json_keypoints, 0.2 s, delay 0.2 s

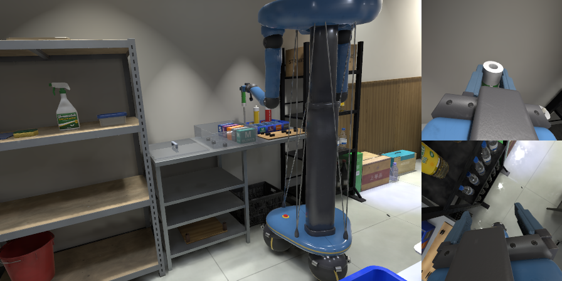R 434 -419 1054, 37 -21 -91, -50 -87 0, 94. L 643 298 1171, 99 15 0, 15 -99 0, 38. Base. Camera -1512 728 1234, 97 -5 -22, -7 -99 -7
{"right": {"points": [389.6, -394.0, 1163.2, 462.0, -369.9, 1054.4, 405.2, -468.7, 1054.4]}, "left": {"points": [524.5, 280.1, 1170.8, 647.5, 269.2, 1170.9, 639.0, 326.3, 1171.0]}, "base": [0.0, 0.0, 0.000]}

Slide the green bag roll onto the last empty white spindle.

{"right": {"points": [389.3, -394.0, 1163.3, 461.6, -369.8, 1054.6, 404.9, -468.7, 1054.6]}, "left": {"points": [524.4, 281.5, 1149.5, 647.1, 272.4, 1149.6, 639.1, 326.0, 1149.7]}, "base": [-0.1, 0.0, 0.000]}
